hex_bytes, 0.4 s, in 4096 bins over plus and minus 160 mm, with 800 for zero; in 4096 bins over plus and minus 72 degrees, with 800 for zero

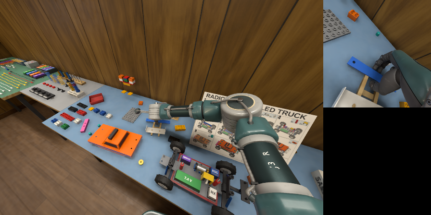R -27 551 473, 0 100 4, 14 -4 99, 30, tips 15 24 124, 24 69 125, 6 69 125, -10 40 66, -21 39 60. Base. Camera 1391, 0 68 74, 100 0 0

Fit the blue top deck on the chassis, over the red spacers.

800800800800800800D4E80283B8018007B68018007B6800800800800800800800800800800
